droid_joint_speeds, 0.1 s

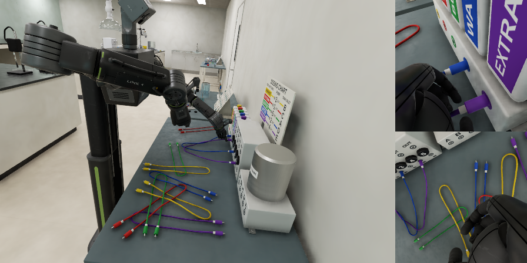R joints 26 110 -33 129 139 -57 73, 328 -254 364, -24 92 -32, 43 -19 -88, 11, tips 14 23 91, 15 56 92, 5 37 62, -8 34 55, -18 33 50. L joints 46 33 -74 78 20 -79 155, 583 237 35, 47 -19 -86, -2 -98 21, 11, tips 14 -23 90, 14 -56 91, 5 -36 62, -8 -35 54, -18 -33 49. Torso joints 871. Base. Camera 405 -978 628, -1 91 -41, 99 6 9

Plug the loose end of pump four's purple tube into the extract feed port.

[0.01, 0.01, 0.00, 0.00, 0.01, 0.00, 0.00, 0.87, 0.000, 0.000, 0.000, 0.000, 0.000, 0.000, 0.000, 0.000, 0.000, 0.000, 0.000, 0.000, 0.000, 0.000, 0.000, 0.20, 0.39, -0.43, 0.68, 0.21, -0.18, 0.32, 0.86, 0.000, 0.000, 0.000, 0.000, 0.000, 0.000, 0.011, -0.010, 0.008, 0.000, 0.011, 0.006, 0.000, 0.000, 0.000, -0.003, 0.000, 0.000, 0.00]
